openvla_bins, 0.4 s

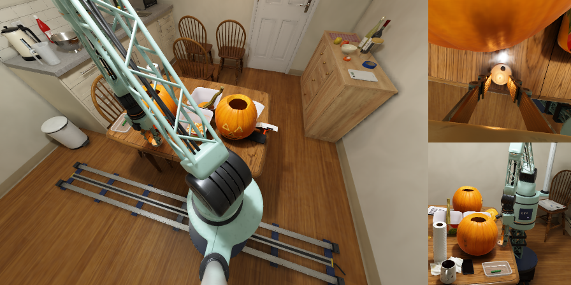R -398 -14 940, 0 57 82, 96 22 -16, 52. Base. Camera 808, 0 -57 -82

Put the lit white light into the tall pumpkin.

128 129 129 128 129 128 60 128 128 128
